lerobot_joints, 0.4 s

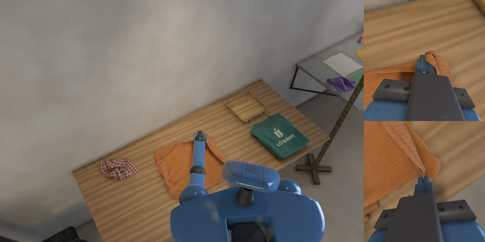R joints -21 0 121 -8 -95 16, 489 -92 881, 46 2 -89, 4 -100 0, 3. L joints -8 51 30 -3 -35 4, 852 116 879, 73 -7 -68, -10 -100 0, 2. Torso joints 647. Base. Camera -559 261 2741, 64 -1 -77, -5 -100 -3
{"right_j1.pos": -21.2, "right_j2.pos": 0.1, "right_j3.pos": 120.9, "right_j4.pos": -8.5, "right_j5.pos": -95.0, "right_j6.pos": 16.1, "right_grip.pos": 3, "left_j1.pos": -7.8, "left_j2.pos": 51.5, "left_j3.pos": 30.2, "left_j4.pos": -2.8, "left_j5.pos": -34.7, "left_j6.pos": 3.9, "left_grip.pos": 2, "t1.pos": 646.8, "forward.pos": 0.0, "left.pos": 0.0, "turn_left.pos": 0.0}

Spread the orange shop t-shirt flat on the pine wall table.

{"right_j1.pos": -21.1, "right_j2.pos": 0.1, "right_j3.pos": 120.8, "right_j4.pos": -8.5, "right_j5.pos": -94.9, "right_j6.pos": 16.1, "right_grip.pos": 0, "left_j1.pos": -7.9, "left_j2.pos": 52.1, "left_j3.pos": 28.8, "left_j4.pos": -2.8, "left_j5.pos": -33.9, "left_j6.pos": 4.0, "left_grip.pos": 0, "t1.pos": 646.7, "forward.pos": 0.0, "left.pos": 0.1, "turn_left.pos": 0.0}
